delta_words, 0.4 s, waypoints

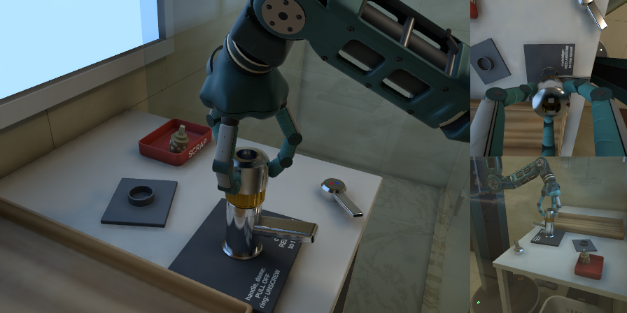R 21 290 456, 4 100 7, 60 3 -80, 50, tips 0 -30 151, 31 18 151, -29 17 151. Base. Camera 434, 2 51 86, 100 -4 0

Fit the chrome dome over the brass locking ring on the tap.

R right 1 down 2 tipaway 0 close 15t500542474i450470459m550471459 B500500500
